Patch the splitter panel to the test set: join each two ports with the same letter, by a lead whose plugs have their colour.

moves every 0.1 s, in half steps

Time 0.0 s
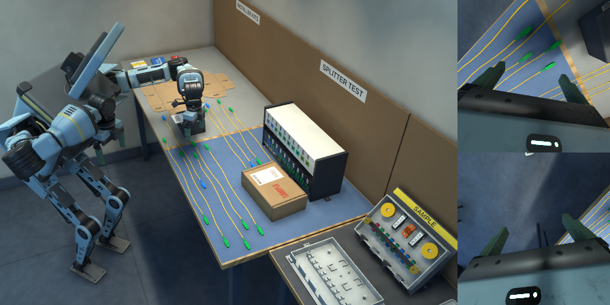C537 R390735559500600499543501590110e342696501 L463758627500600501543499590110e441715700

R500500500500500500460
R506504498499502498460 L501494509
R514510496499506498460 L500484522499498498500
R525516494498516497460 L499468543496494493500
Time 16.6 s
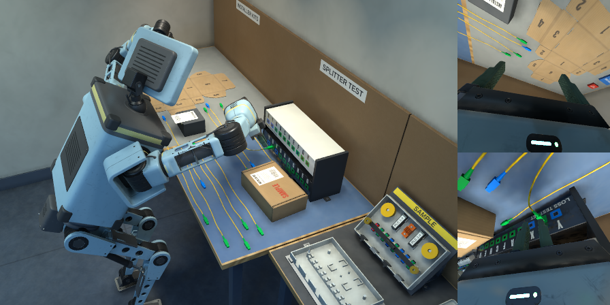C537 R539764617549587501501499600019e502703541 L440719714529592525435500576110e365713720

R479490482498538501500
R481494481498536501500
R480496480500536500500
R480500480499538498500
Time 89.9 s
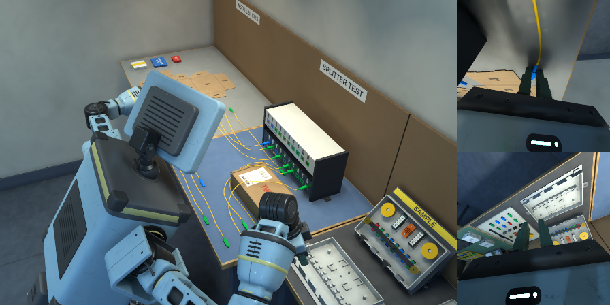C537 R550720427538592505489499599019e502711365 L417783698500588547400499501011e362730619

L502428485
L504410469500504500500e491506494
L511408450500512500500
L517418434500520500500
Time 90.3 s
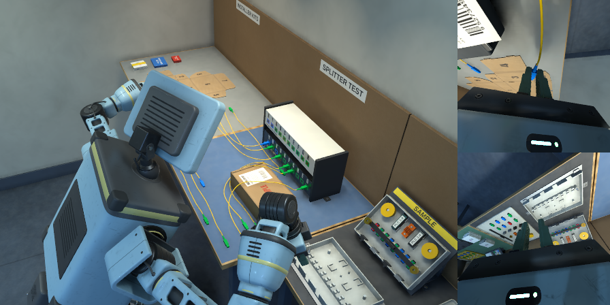C537 R550719427538592505489499599019e502711365 L418765691502588547400500505011e359731617

L525434417500524500500
L533450407500526500500
L539468401498526501500e486514490
L541478398498526501500
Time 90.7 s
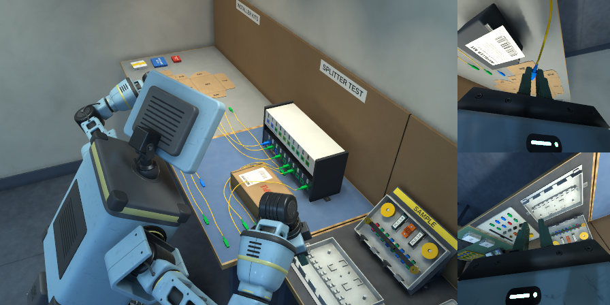C537 R550719427538592505489499599019e502711365 L424754675510588547402499521011e355733614

L546484397497526499500
L547490396497526499500
L553494397497526499500
L558496398498526501500
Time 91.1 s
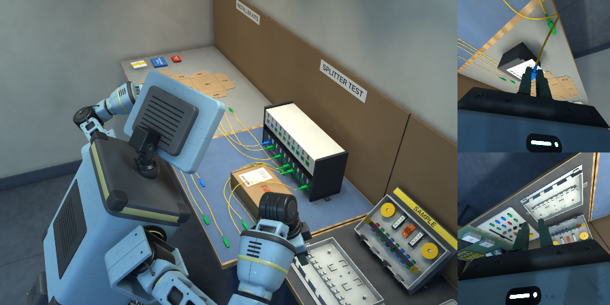C537 R550720427538592505489499599019e502711365 L435751650519588543409499542011e354733614

L563498402500526500500
L571502407499526498500
L578502414497526499500
L585502422498528501500
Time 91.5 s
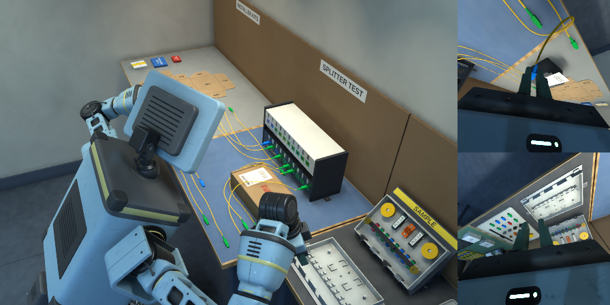C537 R550719427538592505489499599019e502711365 L449750630527588539419499558011e363728619

L592504429500528500500
L596506439499526498500
L600506448499526498500
L604506455500526500500
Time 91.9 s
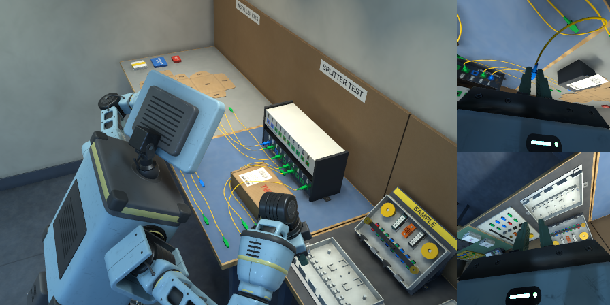C537 R550719427538592505489499599019e502711365 L470751617534588532432499573011e381722625

L607506460500526500500e597474511
L609508466499526498500e593476504
L609508473499526498500e592480498
L609510478500524500500
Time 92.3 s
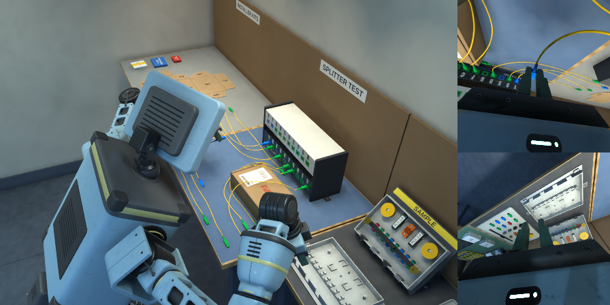C537 R550720427538592505489499599019e502711365 L493753609539589525447499585011e402717627

L609512485502522499500
L611516491501518497500
L609518499499510498500
L606522503e585500474
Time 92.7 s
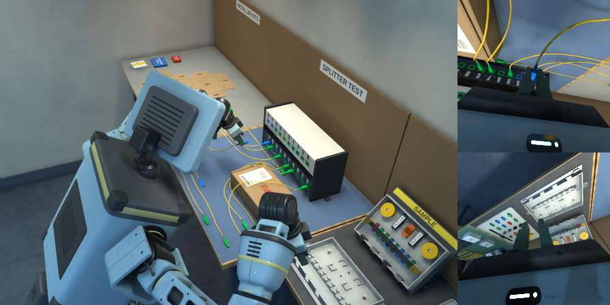C537 R550719427538592505489499599019e502711365 L517756606542589519459500591011e423717623

L602532508e584504468
L595540515e575514469
L576546518e563520472
L557548518502500499500
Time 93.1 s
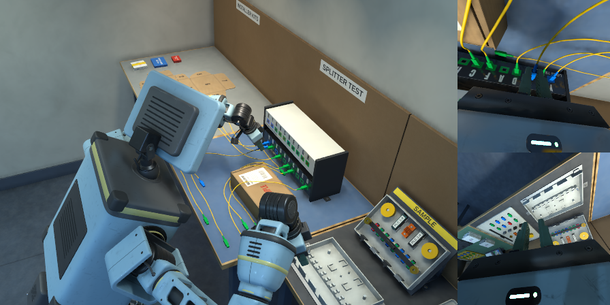C537 R550720427538592505489499599019e502711365 L537765608542589519459500591011e439719617

L537542514
L521534510
L510518508
L502508503
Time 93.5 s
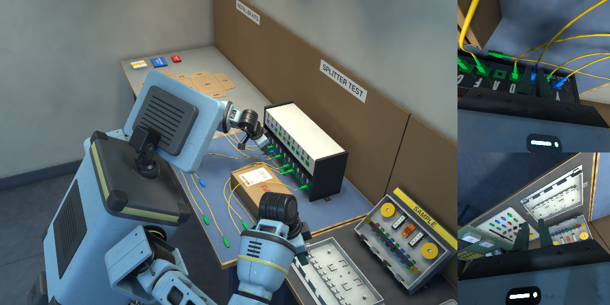C537 R550720427538592505489499599019e502711365 L543772610542589519459499591011e444723614

L499504503
hold
hold
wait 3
L506500501
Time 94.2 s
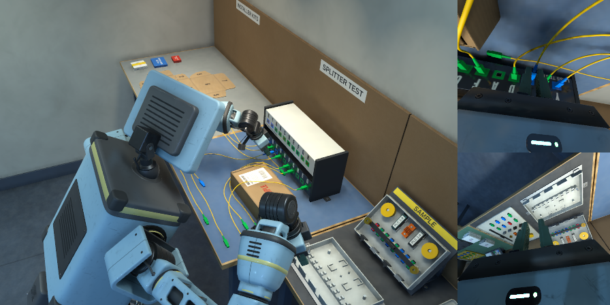C537 R550720427538592505489499599019e502711365 L543772611542588520459499591011e444723614

L512500500
L514500500
L512498504
L512500504
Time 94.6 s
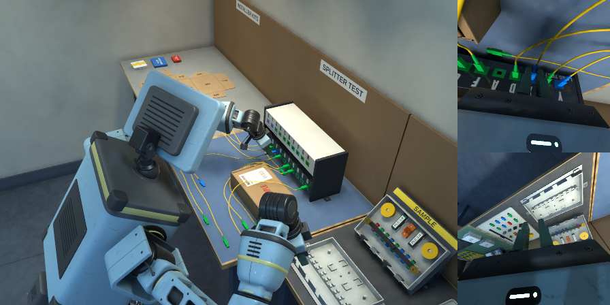C537 R550720427538592505489499599019e502711365 L546772611542589519459499591011e446723613

L513500506
L513500506
L514500507
L517500508
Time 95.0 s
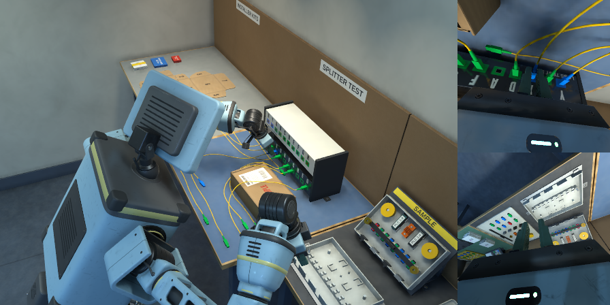C537 R550719426538592505489499599019e502711365 L547772612541589519459499591011e448723611

L517500508
L513500506
hold
hold
hold
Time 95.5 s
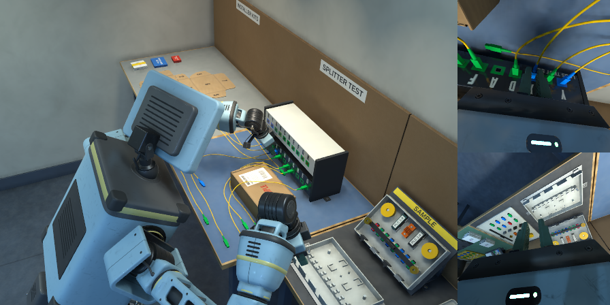C537 R550719426538592505489499599019e502711365 L548772612541589519459499591011e450723610

L508500505
L504500502
L498500501
L496498500
